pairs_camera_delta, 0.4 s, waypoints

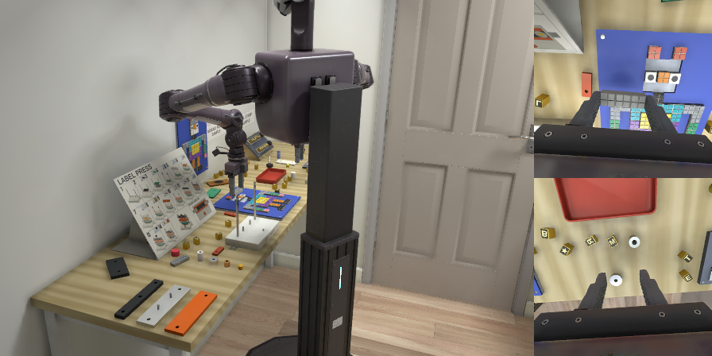R 149 -91 2199, -1 94 34, 37 -31 88, 47. L -121 44 1899, -1 94 33, 42 -30 86, 63. Base. Camera 766, 1 -94 -34

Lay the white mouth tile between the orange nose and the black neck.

R: position x=+0 y=+0 z=+0 rotation rx=+0.0 ry=-0.3 rz=-0.4 | L: position x=+26 y=-2 z=+59 rotation rx=+0.3 ry=-0.2 rz=-0.1 grip=-8 | base forward=+0 left=+0 turn_left=+0.0
